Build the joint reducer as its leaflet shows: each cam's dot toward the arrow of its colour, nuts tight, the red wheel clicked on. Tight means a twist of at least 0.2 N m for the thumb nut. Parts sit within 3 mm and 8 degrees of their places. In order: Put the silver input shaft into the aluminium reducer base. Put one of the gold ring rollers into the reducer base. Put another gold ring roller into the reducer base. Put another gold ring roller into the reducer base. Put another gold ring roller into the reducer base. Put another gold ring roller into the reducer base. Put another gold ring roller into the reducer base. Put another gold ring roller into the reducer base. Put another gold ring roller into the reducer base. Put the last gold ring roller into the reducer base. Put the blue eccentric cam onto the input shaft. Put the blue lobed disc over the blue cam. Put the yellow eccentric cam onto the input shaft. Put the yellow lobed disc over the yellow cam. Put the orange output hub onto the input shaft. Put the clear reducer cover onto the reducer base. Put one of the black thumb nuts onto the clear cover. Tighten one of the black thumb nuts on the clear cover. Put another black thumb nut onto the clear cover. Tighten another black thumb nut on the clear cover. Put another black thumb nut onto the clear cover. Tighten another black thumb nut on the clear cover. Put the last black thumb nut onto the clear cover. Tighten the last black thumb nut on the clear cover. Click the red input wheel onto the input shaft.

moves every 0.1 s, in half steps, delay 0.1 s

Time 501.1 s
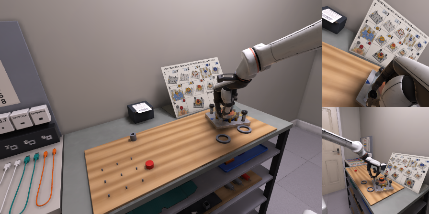C525 R560593421499600499481500598011t523544676i522589678m509563600r486558588l469557580e596496294

Rt490499500i509501500
Rt482504500i515496500
Rt482509500i517492500
Rt489510500i511491500
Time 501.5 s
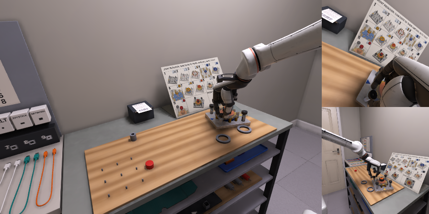C525 R560593421499600499481501598012t510544676i534590678m509563599r486558588l469557580e596496295

Rt498510499i502491499
Rt506510499i496491498
Rt508509499i494491498
Rt508505500i496495499
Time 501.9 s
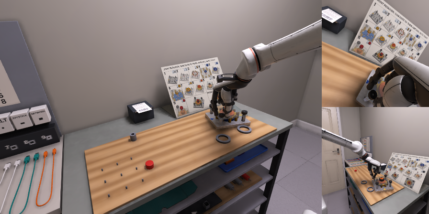C525 R561593421499600499481501598000t504553676i538579677m509563599r486558588l469557580e596496295

Rt508504500i496496499
Rt509504499i495497498
Rt510504499i494497498
Rt512504498i494497497
